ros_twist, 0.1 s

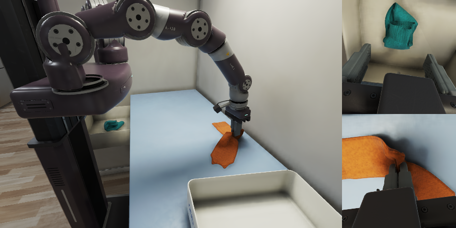R 581 -34 843, 9 3 -100, 27 -96 0, 6. L -63 412 832, 0 0 -100, 11 -99 0, 94. Base. Camera 257 -622 1236, 7 90 -44, 100 -8 -2

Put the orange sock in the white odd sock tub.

right_twist: {linear: {x: -0.020, y: -0.066, z: 0.242}, angular: {x: 0.00, y: -0.08, z: -0.09}}
right_gripper: {position: 0.002}
left_twist: {linear: {x: 0.000, y: 0.000, z: 0.000}, angular: {x: 0.00, y: 0.00, z: 0.00}}
left_gripper: {position: 0.094}
cmd_vel: {linear: {x: 0.000, y: 0.000}, angular: {z: 0.00}}
